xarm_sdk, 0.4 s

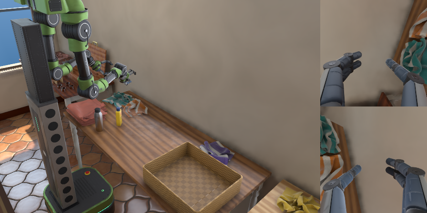R 587 14 1096, 86 39 -34, 42 -13 90, 56, tips 0 -37 146, 12 36 146, -12 35 147. L 543 269 1108, 91 -25 -32, -38 -21 -90, 56, tips 0 37 145, 12 -35 147, -12 -36 146. Base. Camera -528 -1628 1920, 57 66 -48, 76 -65 1
right.set_servo_cartesian([586.9, 14.2, 1095.9, 110.7, -15.9, 108.7])
right.set_gripper_position(377)
right.move_thumb(0.0, -37.3, 145.7)
right.move_index(11.5, 36.2, 146.4)
right.move_middle(-11.5, 35.5, 147.0)
left.set_servo_cartesian([542.5, 269.4, 1107.9, -109.6, -16.4, -99.7])
left.set_gripper_position(375)
left.move_thumb(0.0, 37.1, 145.4)
left.move_index(11.5, -35.3, 147.0)
left.move_middle(-11.5, -35.9, 146.3)
base.move(0.0, 0.0, 0.0)

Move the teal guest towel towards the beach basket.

right.set_servo_cartesian([583.8, 47.1, 1095.0, 108.6, -2.7, 124.6])
right.set_gripper_position(379)
right.move_thumb(0.0, -37.5, 145.7)
right.move_index(11.5, 36.5, 146.4)
right.move_middle(-11.5, 35.8, 147.0)
left.set_servo_cartesian([544.4, 261.9, 1107.0, -107.3, -2.6, -113.5])
left.set_gripper_position(379)
left.move_thumb(0.0, 37.3, 145.5)
left.move_index(11.5, -35.7, 147.0)
left.move_middle(-11.5, -35.3, 146.4)
base.move(0.1, 0.0, 0.0)
